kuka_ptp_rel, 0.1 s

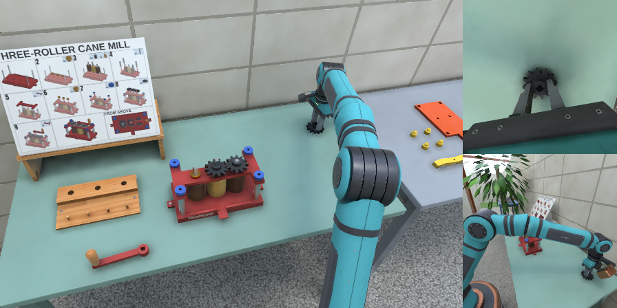R joints 47 28 77 0 75 63, 651 -630 23, 0 0 -100, 94 -34 0, 29. Camera 127 289 869, 51 -47 -72, -65 -76 4

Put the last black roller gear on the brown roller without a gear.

PTP_REL {A1 -0.03, A2 -0.19, A3 -0.35, A4 0.00, A5 0.53, A6 0.03}
GRIP(0.0)
